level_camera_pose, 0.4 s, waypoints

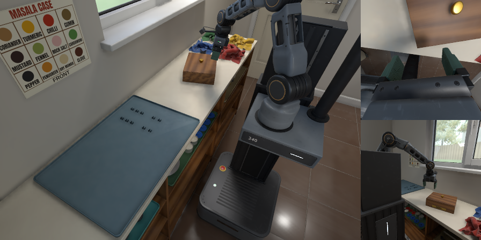R 202 513 1073, -15 99 3, 17 -1 99, 88. Base. Camera 703, 1 69 72, 100 -2 0
R550628518485599503517499599088 B500500500

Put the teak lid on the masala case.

done
